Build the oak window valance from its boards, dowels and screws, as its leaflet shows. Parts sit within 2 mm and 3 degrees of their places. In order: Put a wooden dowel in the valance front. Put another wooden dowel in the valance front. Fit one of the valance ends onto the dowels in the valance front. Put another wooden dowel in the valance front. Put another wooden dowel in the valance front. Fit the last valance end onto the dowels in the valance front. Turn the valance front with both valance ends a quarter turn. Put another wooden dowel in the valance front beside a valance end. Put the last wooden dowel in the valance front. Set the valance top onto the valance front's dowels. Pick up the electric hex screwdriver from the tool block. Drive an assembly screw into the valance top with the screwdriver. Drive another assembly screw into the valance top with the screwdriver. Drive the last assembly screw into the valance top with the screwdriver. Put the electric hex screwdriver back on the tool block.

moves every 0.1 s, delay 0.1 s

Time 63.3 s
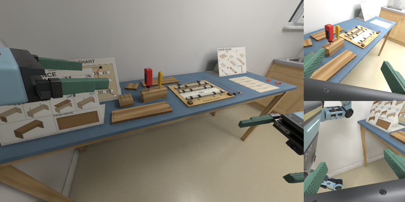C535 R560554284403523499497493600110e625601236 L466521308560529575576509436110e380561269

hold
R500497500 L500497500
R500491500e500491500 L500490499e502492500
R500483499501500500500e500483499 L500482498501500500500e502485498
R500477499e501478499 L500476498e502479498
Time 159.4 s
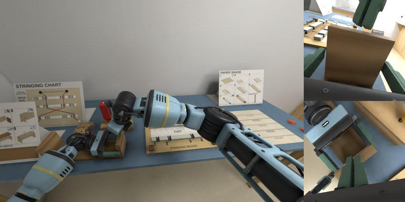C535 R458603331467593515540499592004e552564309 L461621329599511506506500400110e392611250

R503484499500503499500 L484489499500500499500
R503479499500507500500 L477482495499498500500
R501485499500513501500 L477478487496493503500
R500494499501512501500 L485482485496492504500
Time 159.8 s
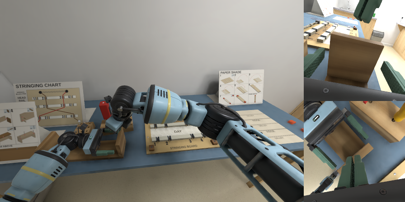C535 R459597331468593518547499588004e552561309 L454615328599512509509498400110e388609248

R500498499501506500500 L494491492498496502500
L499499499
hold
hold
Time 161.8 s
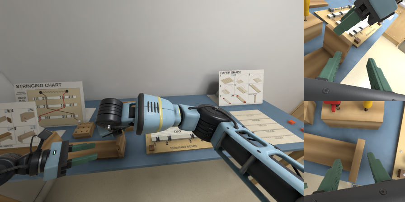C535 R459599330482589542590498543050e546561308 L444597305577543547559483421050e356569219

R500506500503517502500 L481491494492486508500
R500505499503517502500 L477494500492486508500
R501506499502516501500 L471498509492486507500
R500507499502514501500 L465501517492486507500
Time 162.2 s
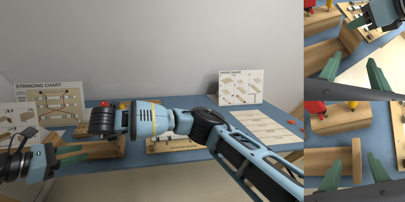C535 R459601330491587549598499518050e541563307 L435593303560558556576483437050e353548215

R500509500502510501500 L461503522492486508500
R500509500501506501500 L459504525492486508500
R501506500500503500500 L457506524492485508500
L456506522493485508500
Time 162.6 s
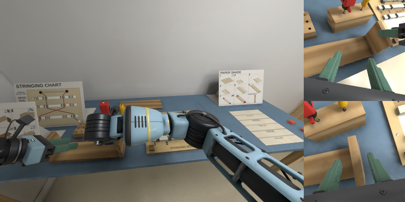C535 R459605330497586552600500505050e538565305 L415595314537572559591487460050e353554217

L455507519493485507500
R500500500500500500500 L453509516493485507500
L451511513493484507500
L450512510494484506500
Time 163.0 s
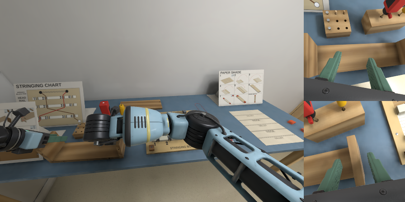C535 R459605330498586552600500504050e538565306 L397598321518580558598493480050e354561220

L453512508495485506500
L457512507495487506500
L469513505496490504500
L482513503498494502500
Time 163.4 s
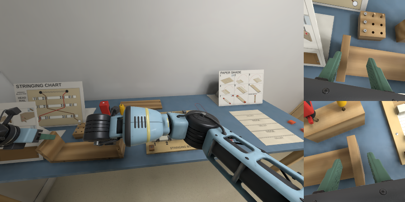C535 R459605330497586552600500504050e538565306 L377603325500585553600500501050e355564222

L492508501
L498503500500499501500
hold
hold
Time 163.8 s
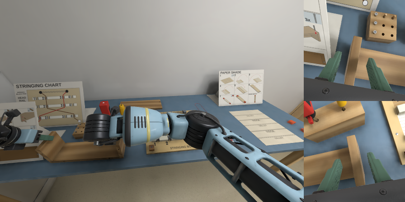C535 R459605330497586552600500504050e538565306 L374606325496585552600501505050e355566223

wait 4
R500500501
hold
hold
hold
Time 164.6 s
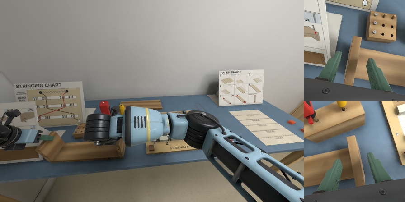C535 R459605330497586552600500504050e538565306 L374606325496585552600501505050e355566223

R501509499503500500500 L499510498503500500500
R501520498506500500500 L498520497505499499500
R501526498508500501500 L499526498507499499500
R500527499508500501500 L500527500509500500500
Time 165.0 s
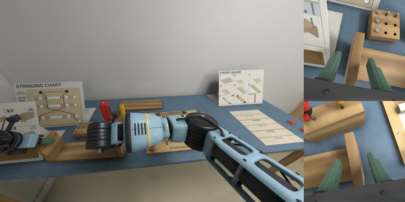C535 R460611329497582557600500504050e538568305 L374612325496583556600500506050e355564220

R500523500507500500500e499503499 L500523500507500500500
R500516500505500500500e497493501 L500516499505500500500
R500507500e499494501 L500507500
Re500498500 L500502500
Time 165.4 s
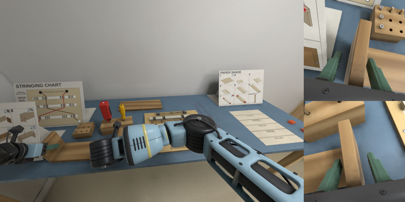C535 R460620329497577564600500504050e537569305 L374621324496577564600500506050e354562217

R500500500 L500500500
hold
R500500500500500500460 L500500500500500500460
R500500500500500500460 L500500500500500500460
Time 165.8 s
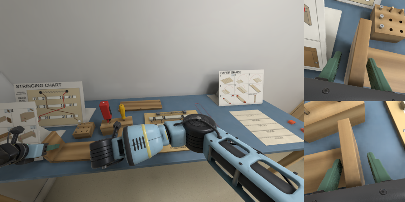C535 R460620329497577564600500504048e537569305 L374621324496577564600500506050e354563217

R500500500500500500460 L500500500500500500460
L500500500500500500470
hold
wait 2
R501498500498500500500 L500498500498500500500
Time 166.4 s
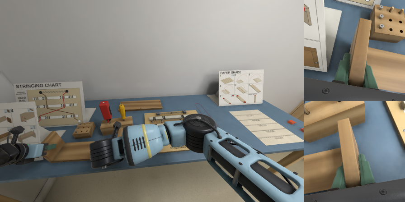C535 R460620329497577564600500504018e537569305 L374621324496577564600500506018e354563217

R501496500495500500500 L500496500495500500500
R502493501491500500500 L501494500492500500500
R504492500489500499500 L503492500489500500500
R505491499487500499500 L504491499487500499500
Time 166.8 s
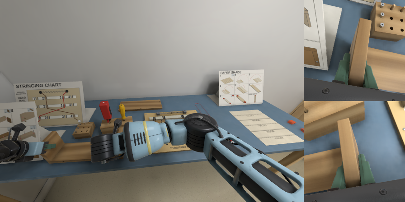C535 R460618329497582558600500505018e538568305 L374620324496582557600500506018e355566219

R506491498485500499500 L505492497485500499500
R507492496483500499500 L506493496483500499500
R508493495482500499500 L507493495482500499500
R509495494483500499500 L508495494483500499500
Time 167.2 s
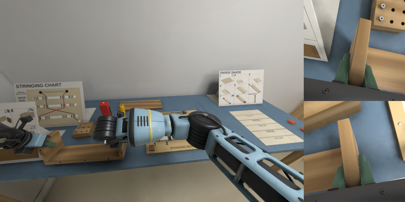C535 R462615328498593537600500505018e541567306 L377616323498593537600500506018e358574229

R509496493483500499500 L508497493483500499500
R508498493482500499500 L508498493482500499500
R508499494482500499500 L507499494482500499500e509500528
R508500495482500499500 L507501495482500499500e508495527
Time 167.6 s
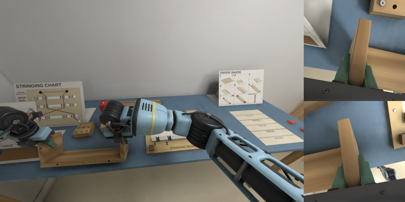C535 R466614325500600510600500505018e542567306 L380615320499600510600500506018e363578242

R507501495482500499500 L507502495482500499500e509493526
R507502497483500499500 L506502496483500499500e510493525
R505504499484500500500 L505504498484500499500e511494524
R504506500486500500500 L504506500486500499500e511494522
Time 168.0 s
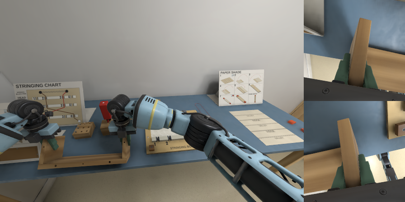C535 R469615323501598483600500505018e540569305 L383616318501598483600500506018e367575253

R503505501488500500500 L502505501488500499500e509491519
R502502500493500500500e495496500 L501503501493500499500e505493512
L500501500
hold
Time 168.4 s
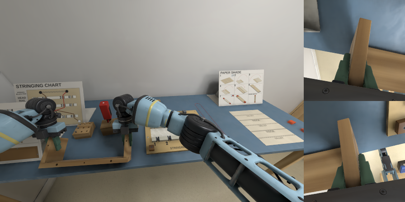C535 R470617323502594466600500505018e536569304 L384618318501594466600501506018e371572261

hold
R500502503502500500508 L500502503502500500508
R500505507504500500500 L500505506504500500500e498497499
R500510512507500501500 L500509511508500501500e496495497
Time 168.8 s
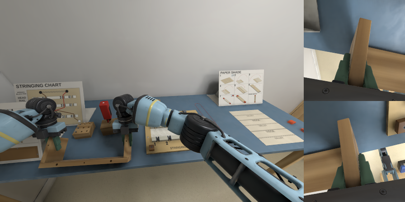C535 R470617324502594466600500505018e537569305 L384618319501594466600501506018e370572262

R499514515511500501500 L500513515511500501500e496499495
R499516517513500501500 L499515517512500501500
R499516517513500501500 L499516517513500501500
R499517516513500501500 L499517515512500501500
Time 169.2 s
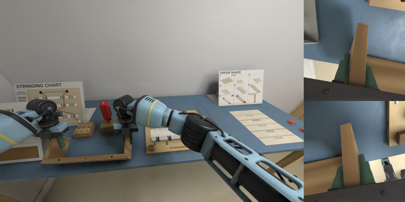C535 R470621330501598480600500504018e537569305 L384622325500598480600501506018e369572260

R499516515513500501500 L499516514513500501500
R499515513512499501500 L499515512512499501500
R499514511511500501500 L499515511510500501500
R499513509509500501500 L499514509509500501500
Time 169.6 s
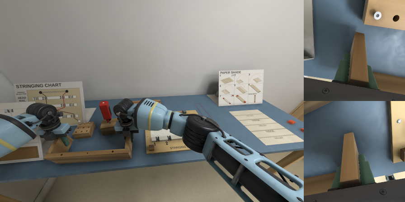C535 R469626335500600493600500505018e538570305 L384627330500600493600501507018e369573259

R499511507507500500500 L499510506507500500500
R500508504505500500500 L499508504506500500500
R500504501503500500500 L500504502504500500500
R500502500
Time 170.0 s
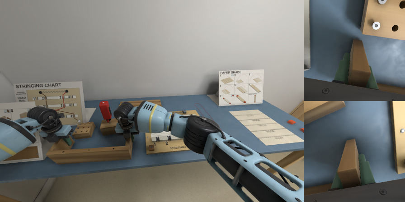C535 R470629338500600501600500505018e540571305 L384630333499600501600501506018e368574256

hold
R500502500501500500522 L500502500501500500522
hold
hold
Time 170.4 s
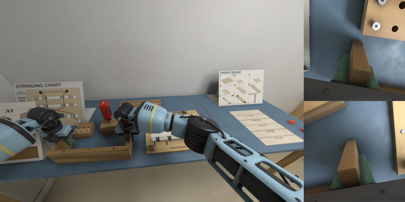C535 R470629338500600502600500505021e540571305 L384631333499600502600501506028e368574256

hold
R500498500 L500498500
R500487500 L500488500
R500473500 L500475500
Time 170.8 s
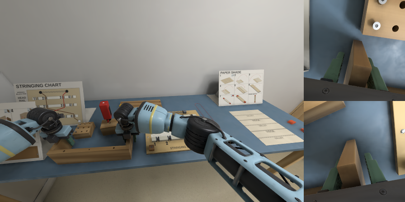C535 R470629338500600503600500505040e540571305 L384631333499600503600501506040e368574256

R501459500500499500500 L502462500
R502453500501497501500 L507457499
R503458502504492502500 L522469495502502500500
R504470502507488502500 L535485492504503500500
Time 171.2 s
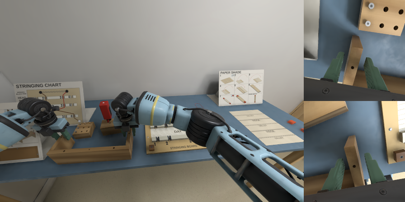C535 R470611338498600505600501508040e544561308 L386614333499600504600501506040e366569256

R503484501505492502500 L528495494502503500500
R501494500502497501500 L510499498
hold
L499501500
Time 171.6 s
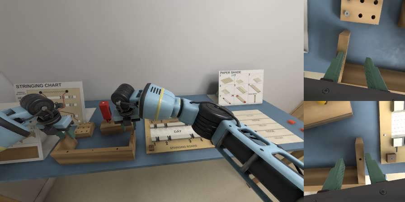C535 R471604338495599511598502519040e546559309 L395611331499600507600501503040e366569256

R500501500
hold
hold
R501501501
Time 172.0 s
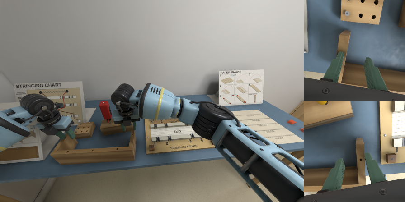C535 R471604338496599511598502518040e546559309 L395611331499600507600501503040e366569256

hold
hold
hold
R502493501504494502500 L521504497503501500480
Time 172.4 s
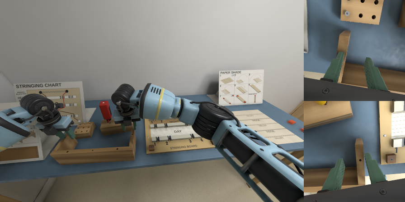C535 R471605339496599511598502518040e547559309 L395612330499600507600501503040e366569256

R504486502508487503500 L539509496506503500500
R506483502509484504500 L535509510508502501500
R505485503509485504500 L519507528509499501500
R504485503509485504500 L497504540507497500500
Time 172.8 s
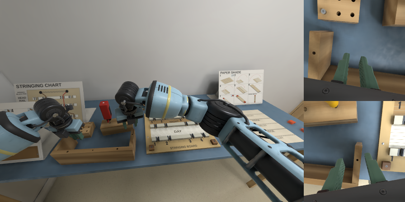C535 R473598340487597522592504539040e554557310 L408615335498598518600501501020e370573260

R504485503509485503500 L480501544505495500500
R504486503509486503500 L473499544505495500500
R504488501508487503500 L473499543505495500500
R503490501506490503500 L475501541505495501500
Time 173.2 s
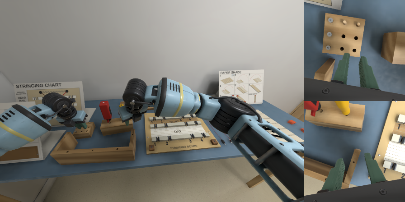C535 R475593341478593530583501556040e561555311 L400615352497597524600501508020e374573266

R502493501504493502500 L478505536504495501500
R501496501502496501500 L484510524503497500500
L491512512
L496508505
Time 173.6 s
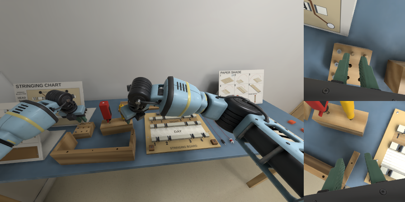C535 R476590341473590533577500564040e565555310 L392618365496596528599501513020e381572273

L499503501501499501500
hold
L499500500500500500500
L499500500
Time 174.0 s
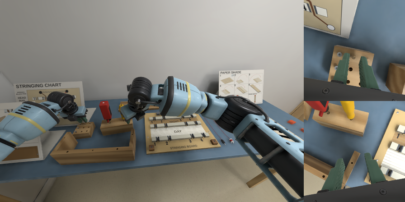C535 R476590341473590533577500564040e565555311 L391620366495596529599501514020e382573274

L500500500
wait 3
R499500500
hold
hold
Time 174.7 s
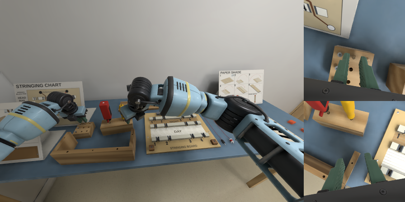C535 R475590341473591533577500564040e565555311 L391620366495596529599501514020e382573274

hold
L500506500
L500512500
L500513500
L499510501
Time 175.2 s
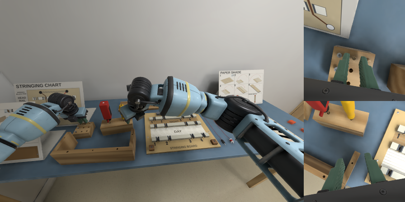C535 R475590341473591533577500564040e565555311 L391623366495596529599501514020e382575274

L500506500
hold
hold
hold
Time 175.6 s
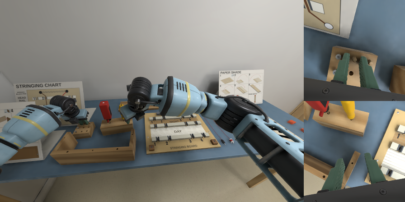C535 R475590341473591533577500564040e565555311 L391625366495596529599501514020e382575274

L500500500500500500480
hold
hold
hold
L500498500
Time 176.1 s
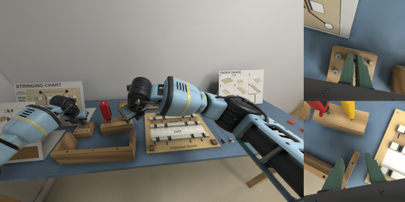C535 R475590341473591533577500564040e565555311 L391625366495596529599501514006e382575274

L500487500
L501476497
L503473482
L506475466
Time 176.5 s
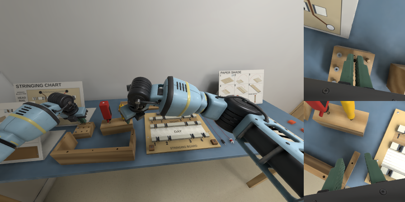C535 R475590341473591533577500564040e565555311 L391619365495596529599501514006e381573273

L507479456
L509484452
L509487451
L509487451
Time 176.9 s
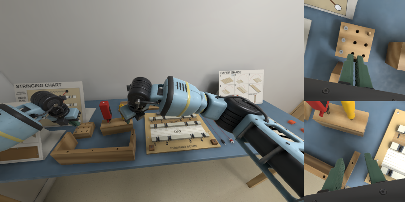C535 R475590341473591533577500564040e565555311 L395609345495595530599501514006e367571257

L509486451
L509487452e482485468
L509491454
L508495460
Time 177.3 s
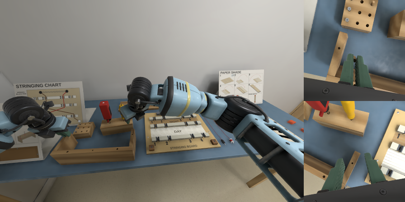C535 R475590341473591533577500564040e565555311 L398604327495595530599501514006e361567246

L505503472
L503509484
R500500500 L502508494
hold
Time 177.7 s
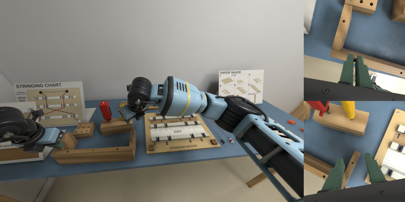C535 R475590341473591533577500564040e565555311 L400605314495596529599501514006e357563237

L500500500
hold
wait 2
L505499499
L510498498
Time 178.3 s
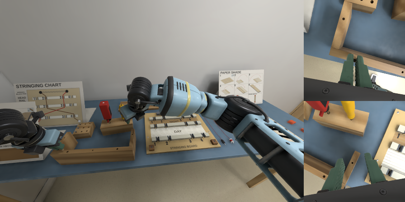C535 R476590341473591533577500564040e565555311 L401605314496596529599500514006e357564237

L510499499
L507502499
L504502499
hold
